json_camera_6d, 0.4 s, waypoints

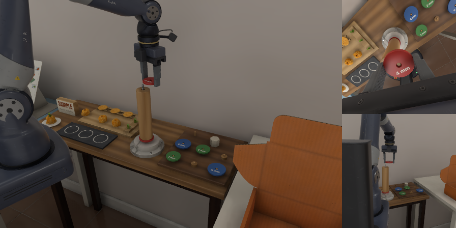R -69 -116 940, 1 87 49, 67 36 -65, 55. Camera 648, -2 -87 -49
{"arm": {"position": [-0.069, -0.116, 0.940], "rotation": [0.742, -0.338, 0.579, 0.671, 0.356, -0.651], "gripper": 0.055}}

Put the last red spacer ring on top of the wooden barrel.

{"arm": {"position": [-0.096, -0.112, 0.951], "rotation": [0.741, -0.339, 0.580, 0.672, 0.355, -0.650], "gripper": 0.046}}
